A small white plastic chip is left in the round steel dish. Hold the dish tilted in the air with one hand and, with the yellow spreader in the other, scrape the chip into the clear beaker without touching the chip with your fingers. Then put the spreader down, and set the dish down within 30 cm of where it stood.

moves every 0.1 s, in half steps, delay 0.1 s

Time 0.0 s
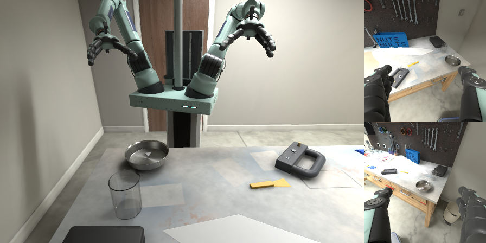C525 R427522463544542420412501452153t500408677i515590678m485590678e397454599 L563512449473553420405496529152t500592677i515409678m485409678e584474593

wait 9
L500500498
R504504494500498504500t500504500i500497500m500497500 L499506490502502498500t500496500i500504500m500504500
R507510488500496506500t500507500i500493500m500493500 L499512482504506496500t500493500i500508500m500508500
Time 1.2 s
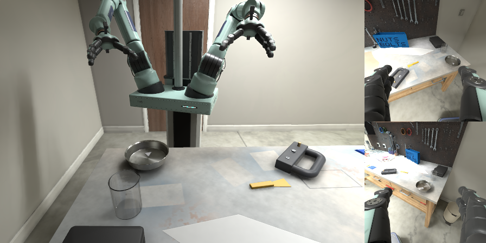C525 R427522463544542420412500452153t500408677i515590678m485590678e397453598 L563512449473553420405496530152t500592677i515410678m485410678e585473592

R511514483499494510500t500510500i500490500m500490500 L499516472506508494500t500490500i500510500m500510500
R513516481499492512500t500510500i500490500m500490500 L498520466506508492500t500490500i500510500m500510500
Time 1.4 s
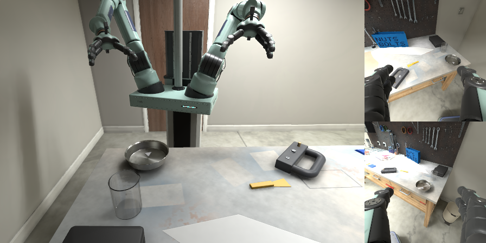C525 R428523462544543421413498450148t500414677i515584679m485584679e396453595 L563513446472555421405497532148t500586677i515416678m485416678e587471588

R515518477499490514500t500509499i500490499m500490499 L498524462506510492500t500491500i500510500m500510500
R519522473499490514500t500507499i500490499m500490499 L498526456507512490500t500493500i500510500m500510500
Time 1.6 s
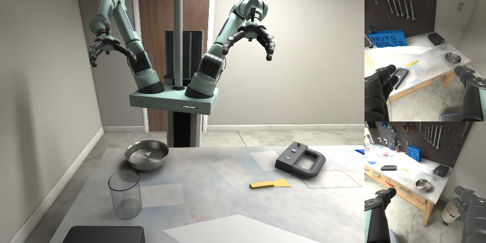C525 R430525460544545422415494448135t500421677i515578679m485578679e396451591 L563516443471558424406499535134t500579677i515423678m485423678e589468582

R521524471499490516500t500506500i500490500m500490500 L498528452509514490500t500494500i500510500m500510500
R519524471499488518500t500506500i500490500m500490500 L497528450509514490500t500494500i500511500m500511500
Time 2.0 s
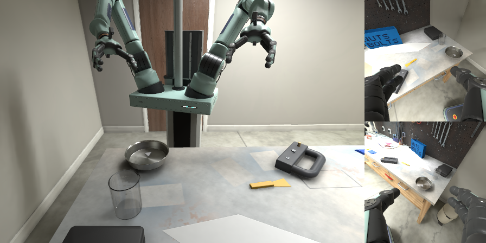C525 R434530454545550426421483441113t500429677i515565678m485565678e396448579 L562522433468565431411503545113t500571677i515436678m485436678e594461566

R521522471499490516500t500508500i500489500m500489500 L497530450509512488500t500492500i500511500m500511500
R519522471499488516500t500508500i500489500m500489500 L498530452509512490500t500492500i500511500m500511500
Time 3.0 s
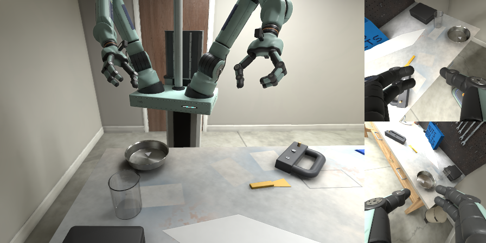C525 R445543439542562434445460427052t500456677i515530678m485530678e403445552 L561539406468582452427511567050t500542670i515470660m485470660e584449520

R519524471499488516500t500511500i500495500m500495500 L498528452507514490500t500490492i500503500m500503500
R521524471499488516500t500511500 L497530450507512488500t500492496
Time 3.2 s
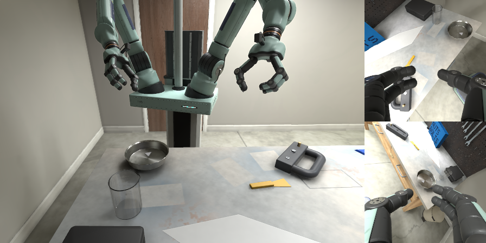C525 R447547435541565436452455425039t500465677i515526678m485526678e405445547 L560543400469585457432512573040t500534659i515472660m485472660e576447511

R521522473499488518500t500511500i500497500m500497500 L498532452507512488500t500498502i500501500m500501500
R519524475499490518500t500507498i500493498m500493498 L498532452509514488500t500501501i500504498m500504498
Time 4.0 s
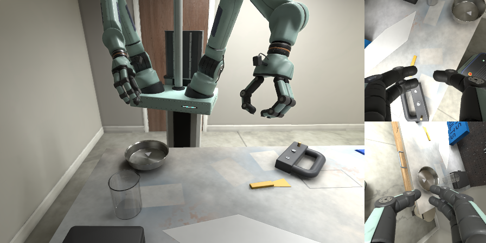C525 R455557425534572440477445420021t500477676i515520677m485520677e415447529 L559556382477594474450511586032t500528659i515474660m485474660e553456476

R517524475499490518500 L496536458509514490500
R517524477499488518500 L498538460509512490500
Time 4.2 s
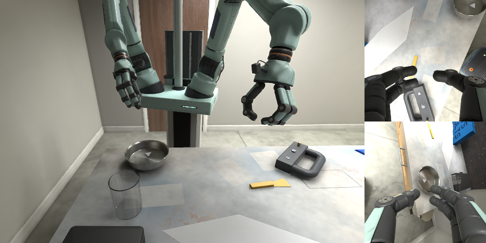C525 R457560422532574441483444419024t500476677i515522678m485522678e418448525 L559560377479595478455510589032t500528659i515474660m485474660e550461469

R517524477499488518500 L498538460507514488500
R515524479499490516500 L496538460507514488500
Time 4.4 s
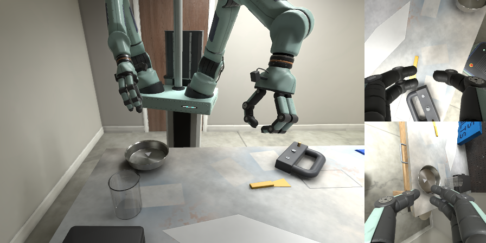C525 R459562419530576443491442419024t500476677i515522678m485522678e423449521 L559564373482597483459509591032t500528659i515473660m485473660e548466463

R515524481497490516500 L494540464507514490500
R515526481497488518500 L496544468507514490500
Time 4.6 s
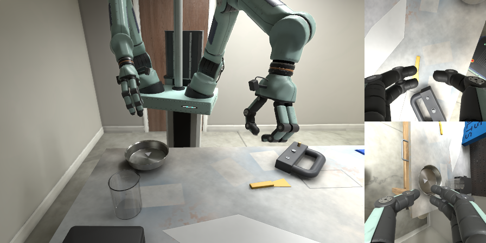C525 R460565417527578443497442419024t500476677i515522678m485522678e427450518 L558568369486598487465508593032t500528659i515473660m485473660e545471457

R513526483499488518500 L497546472507514488500
R513526485499488516500 L499548474507514488500
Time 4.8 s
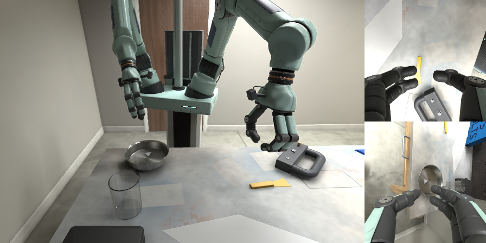C525 R462568415525579444505441419024t500476677i515522678m485522678e431451515 L558573366489599490470506595032t500528659i515473660m485473660e544477452

R509524488499490516500 L497546476507512490500
R505524490499490516500 L497544478507512490500
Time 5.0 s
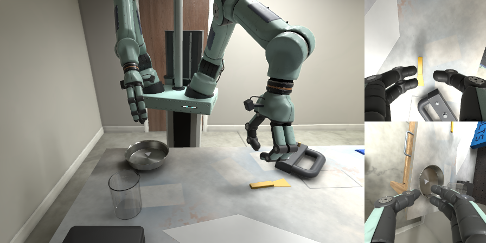C525 R463571414523580445512441420024t500476677i515522678m485522678e435452513 L558578363493600494475504597032t500528659i515473660m485473660e542482448

R509520490499492514500 L497538482506510492500
R508518492499494510500 L499532486506508494500
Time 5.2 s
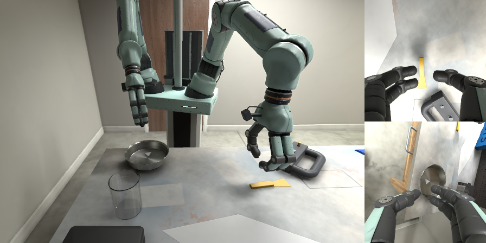C525 R463573412520581445518442421024t500476677i515522678m485522678e439453511 L558583361496600497480502598032t500528659i515473660m485473660e541487445

R506512494498494508500 L497522490504506494500
R502508496498496506500 L500516492502504496500
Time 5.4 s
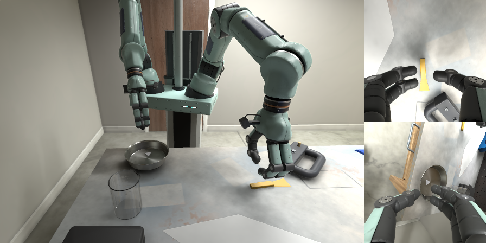C525 R464575412518582445522442421024t500476677i515522678m485522678e440454510 L558586360498600500482500598032t500528659i515473660m485473660e540491443

L498506496500502498500
hold
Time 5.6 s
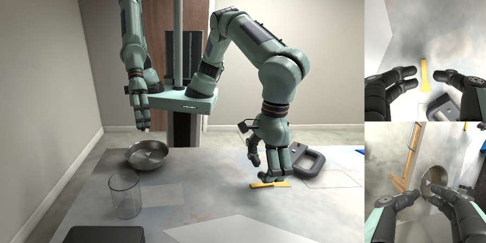C525 R464576411517582445524442422024t500476677i515522678m485522678e441454509 L558588359500600500484500599032t500528659i515473660m485473660e540492442

hold
L500500500500500500500
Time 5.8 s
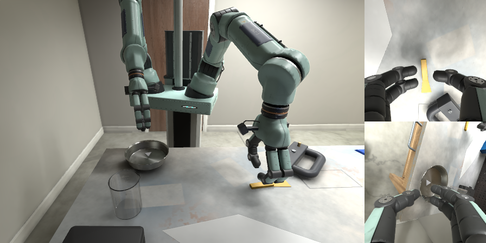C525 R465576411517582445524442422024t500476677i515522678m485522678e441454509 L558588359500600500484500599032t500528659i515473660m485473660e540492442

L500500500
hold
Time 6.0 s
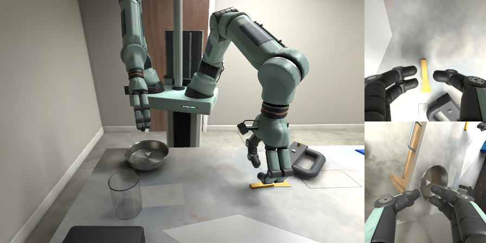C525 R464576411517582445524442422024t500476677i515522678m485522678e441454509 L558588359500600500484500599032t500528659i515473660m485473660e540492442

hold
hold
R502522494 L502518498
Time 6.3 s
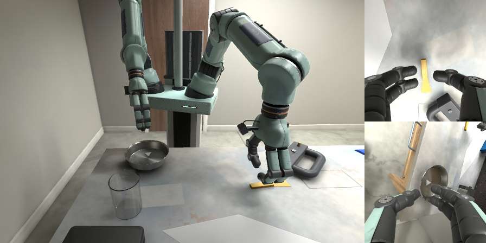C525 R464576411517582445524442422024t500476677i515522678m485522678e441454509 L557588359500600500484500599032t500528659i515473660m485473660e540492442

R503544486 L504536496500498500500
R503560480 L504550494
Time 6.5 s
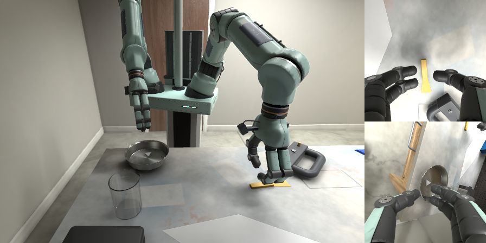C525 R465580410517582445524442422024t500476677i515522678m485522678e437457505 L558591358500600500483500599032t500528659i515473660m485473660e540494441

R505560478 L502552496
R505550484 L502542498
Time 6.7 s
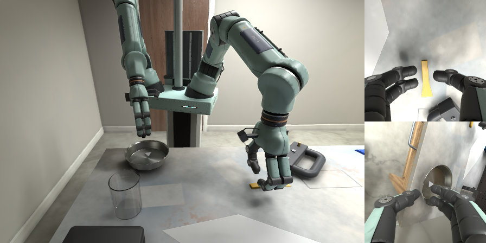C525 R465586408517582445524443422024t500476677i515522678m485522678e433462499 L558596358500600500483500599032t500528659i515473660m485473660e540497439

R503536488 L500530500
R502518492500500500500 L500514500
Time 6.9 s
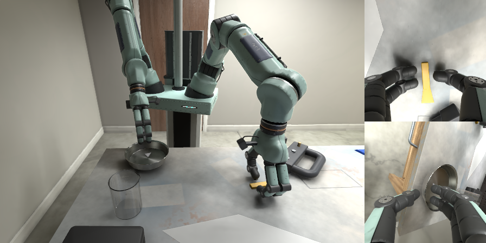C525 R466591406517582445524442422024t500476677i515522678m485522678e430465495 L558600358500600500483500599032t500528659i515474660m485474660e540499439

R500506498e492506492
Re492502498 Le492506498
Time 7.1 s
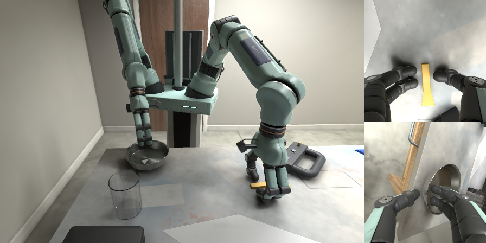C525 R466592406517582445524443422024t500476677i515522678m485522678e429466494 L558600358500600500483500599032t500528658i515474660m485474660e540499439

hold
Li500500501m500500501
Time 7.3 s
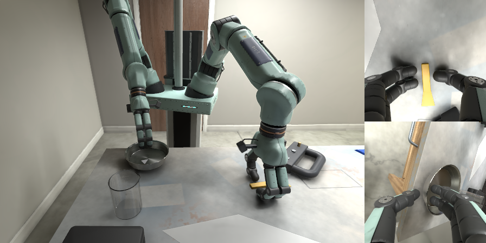C525 R466592406517582445524443422024t500476677i515522678m485522678e429466494 L558600358500600500483500599032t500528658i515474660m485474660e539499439

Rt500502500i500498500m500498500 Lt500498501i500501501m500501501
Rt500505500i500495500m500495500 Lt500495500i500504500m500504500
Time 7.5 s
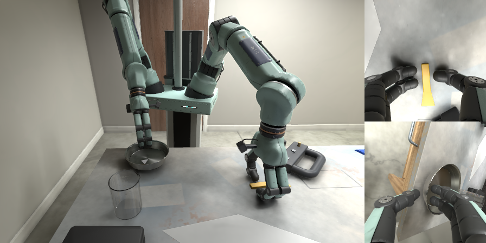C525 R466592406517582445524442422024t500476677i515522678m485522678e429466494 L558600358500600500483500599032t500528658i515474660m485474660e539499439

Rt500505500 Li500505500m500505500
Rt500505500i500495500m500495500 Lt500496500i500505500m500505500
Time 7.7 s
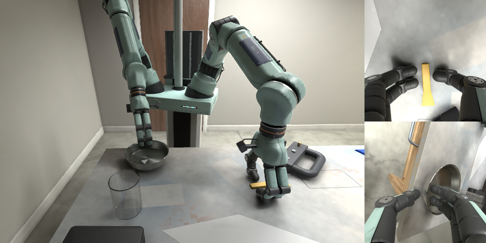C525 R466592406517582445524442422018t500479677i515519678m485519678e429466494 L558600358500600500483500599027t500525658i515476660m485476660e539499439

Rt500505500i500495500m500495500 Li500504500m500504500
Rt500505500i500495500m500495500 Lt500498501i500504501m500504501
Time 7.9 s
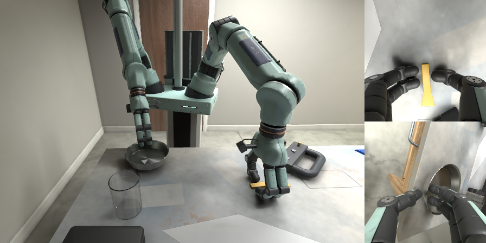C525 R466592406517582445524443422013t500482677i515517678m485517678e429466494 L558600358500600500483500599022t500523658i515479660m485479660e539499439

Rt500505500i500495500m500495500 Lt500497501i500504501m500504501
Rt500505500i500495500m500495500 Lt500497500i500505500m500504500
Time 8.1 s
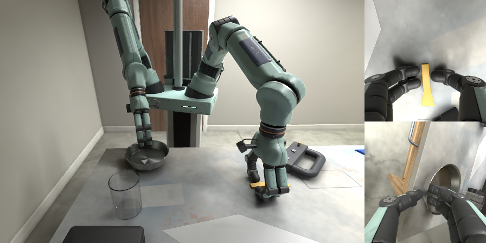C525 R466592406517582445524442422006t500486677i515514678m485514678e429466494 L558600358500600500483500599018t500522659i515481660m485481660e539499439

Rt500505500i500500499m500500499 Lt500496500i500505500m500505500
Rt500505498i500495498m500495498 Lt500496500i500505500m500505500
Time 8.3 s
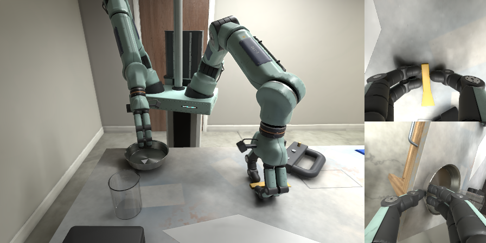C525 R466592406517582445524442422003t500487677i515513679m485513679e429466494 L558600358500600500483500599015t500521658i515483660m485483660e539499439

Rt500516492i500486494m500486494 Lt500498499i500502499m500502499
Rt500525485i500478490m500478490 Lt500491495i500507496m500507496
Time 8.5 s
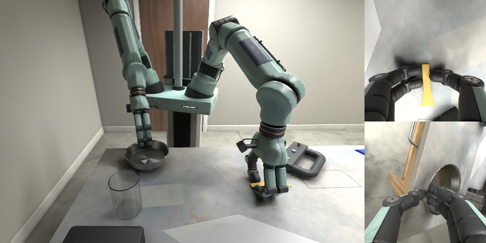C525 R466592406517582445524443422000t500489676i515512678m485512678e429466494 L558600358500600500483500599013t500520658i515485660m485484660e539499439

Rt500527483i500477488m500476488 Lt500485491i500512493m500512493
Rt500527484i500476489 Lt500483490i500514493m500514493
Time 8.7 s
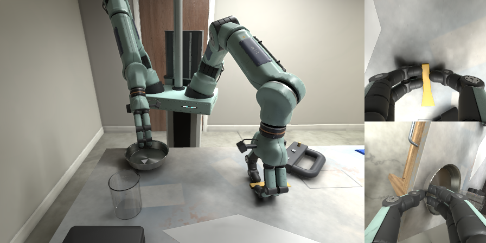C525 R466592406517582445524443422000t500490676i515511678m485511678e429466494 L558600358500600500483500599011t500518657i515485659m485485659e539499439

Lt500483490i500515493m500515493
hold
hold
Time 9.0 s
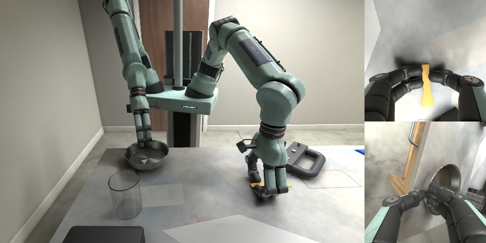C525 R466592406517582445524443422000t500490675i515511678m485511678e429466494 L558600358500600500483500599010t500518658i515486659m485485659e539499438

hold
R500496500 L500500502
R500492500 L500496502
R500484500 L500486502
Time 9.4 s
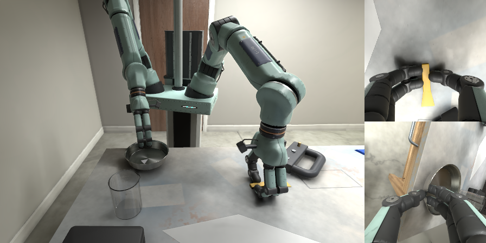C525 R466592406517582445524443422000t500490675i515511678m485511678e430466494 L558600358500600500483500599010t500518658i515486659m485485659e539499439

R500476500 L500476500
R502466500 L500466500
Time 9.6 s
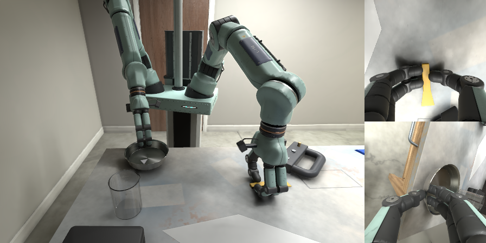C525 R466590406517582445524443422000t500490675i515512678m485511678e432464496 L558599358500600500483500599009t500518658i515487660m485486659e539498439

R502456500 L500458500
R502452500t500526486i500475487 L500456500
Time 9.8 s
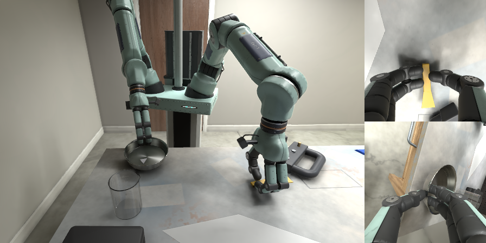C525 R466587406517582446524443421000t500490675i515512679m485512678e438461499 L558595358500600500483500599009t500518659i515487660m485486659e539496440

R500456500 L502464502
R500474500 L500480500
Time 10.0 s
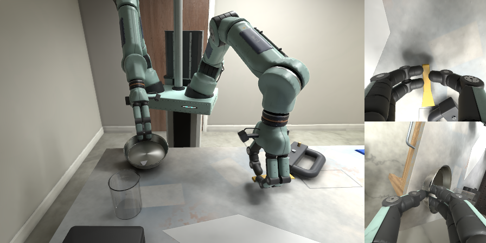C525 R466581406517582446524443421000t500491675i515513679m485512678e444459503 L558590358500600500483500599009t500518659i515487660m485486659e540494441

L500494500
Rt500525487i500473486m500475488
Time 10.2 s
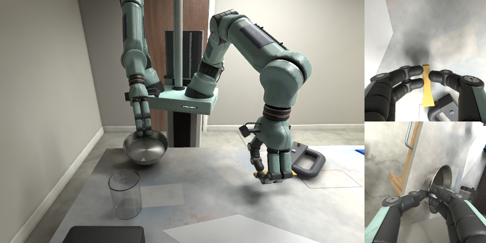C525 R466580406517582446524443421000t500491675i515513679m485512678e445458504 L558589358500600500483500599009t500518659i515487660m485487659e540494441

hold
hold
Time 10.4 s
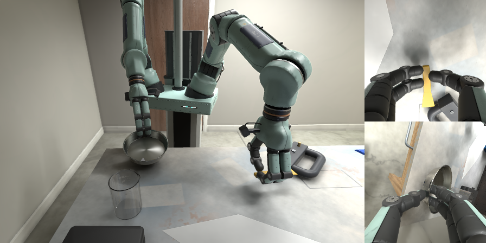C525 R466581406517582446524443421000t500491675i515513679m485512679e445459504 L558589358500600500483500599009t500518659i515487660m485487659e540494441

R500494500
R498490494498498500500 L494494500498498504500
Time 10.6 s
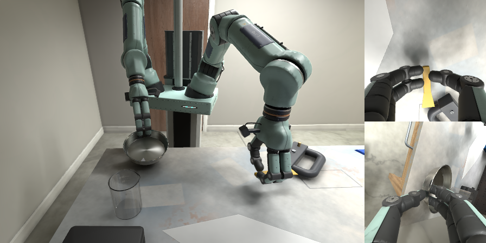C525 R466580406517582446524443421000t500491675i515513679m485512679e445458504 L558589358500600500483500599009t500518659i515487660m485487659e540494441

R495482486498494502500 L486482501497498510500
R491472474500488506500 L478470501493498520500
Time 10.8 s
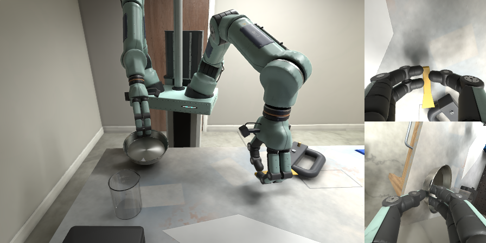C525 R465579404517582446526443422000t500491675i515513679m485512679e447459504 L557587357497600499482501598009t500518659i515487660m485487659e540493442

R488464465503484510500 L470460502489498529500
R486456459505482512500 L466454500486498533500
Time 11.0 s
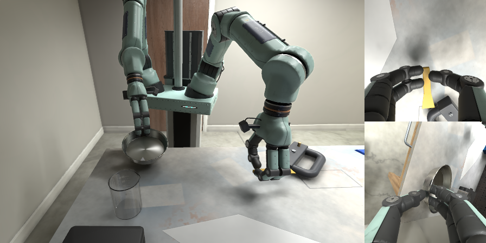C525 R464577402518583448531445422000t500491675i515513679m485512679e453460504 L554585357490599496482502598009t500518659i515487660m485487659e544489444

R484452455505480514500 L462450500486498533500
R480450451505480514500 L460450502486498535500t500482488m500513493
